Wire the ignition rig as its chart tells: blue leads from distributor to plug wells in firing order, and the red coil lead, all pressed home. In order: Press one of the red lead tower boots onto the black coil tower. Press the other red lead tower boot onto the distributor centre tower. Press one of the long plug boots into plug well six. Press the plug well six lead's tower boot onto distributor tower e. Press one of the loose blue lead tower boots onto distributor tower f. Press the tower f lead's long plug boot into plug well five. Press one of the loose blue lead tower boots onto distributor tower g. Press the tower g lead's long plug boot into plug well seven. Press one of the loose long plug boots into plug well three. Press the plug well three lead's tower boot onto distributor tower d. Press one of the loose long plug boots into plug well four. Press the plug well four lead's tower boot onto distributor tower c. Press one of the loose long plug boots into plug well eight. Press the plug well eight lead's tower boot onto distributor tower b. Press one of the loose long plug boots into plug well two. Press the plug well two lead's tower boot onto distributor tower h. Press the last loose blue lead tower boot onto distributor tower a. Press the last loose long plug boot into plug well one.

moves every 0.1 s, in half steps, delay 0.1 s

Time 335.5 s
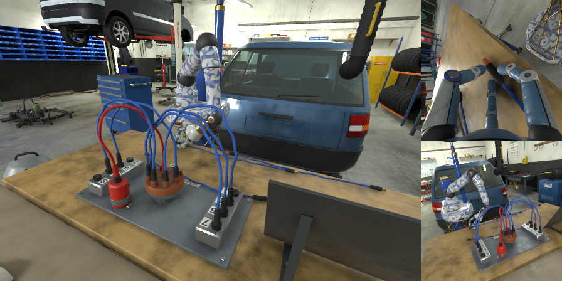C523 R456601479430564531559577474024t500481647i517510647m482510647e490483480

R498512500t500506497i492496496m508495496
R500510500t500509495i487494493m513494493
Rt500512494i483493491m517493491
R498504500m516495492
hold
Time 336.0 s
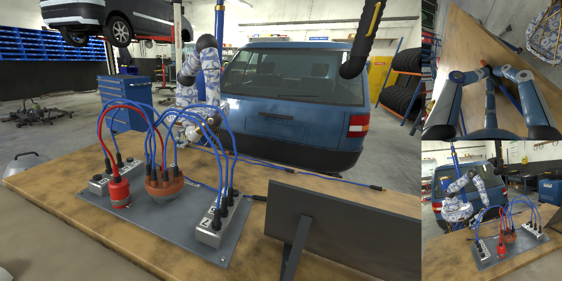C523 R456603479429564531558577474010t500487644i512503644m488504644e490484480

Ri486495493m514496493
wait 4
R500488500
R500472502
R498462502t500508496i486494492m513494493
R498464502t500506497i485493491m514493492
